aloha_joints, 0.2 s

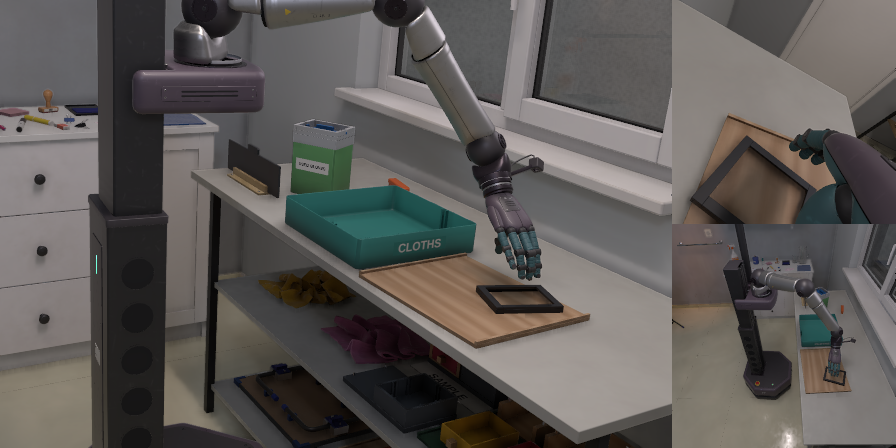R joints 34 83 16 62 97 -47 -48, 578 -359 80, 9 -3 -100, -14 -99 2, 96, tips 15 -22 117, 21 116 118, 4 116 119, -13 117 115, -28 112 97. Torso joints 882. Base. Camera -488 -1629 660, 44 84 -31, 90 -44 7
[0.597, 1.449, 0.276, 1.084, 1.693, -0.816, -0.834, 1.00, 0.015, -0.022, 0.117, 0.021, 0.116, 0.118, 0.004, 0.116, 0.119, -0.013, 0.117, 0.115, -0.028, 0.112, 0.097, 0.882, 0.000, 0.000, 0.000]

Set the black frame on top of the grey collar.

[0.616, 1.563, 0.295, 0.898, 1.755, -0.868, -0.886, 1.00, 0.015, -0.022, 0.117, 0.021, 0.116, 0.118, 0.004, 0.116, 0.119, -0.013, 0.117, 0.115, -0.028, 0.114, 0.095, 0.882, 0.000, 0.000, 0.000]
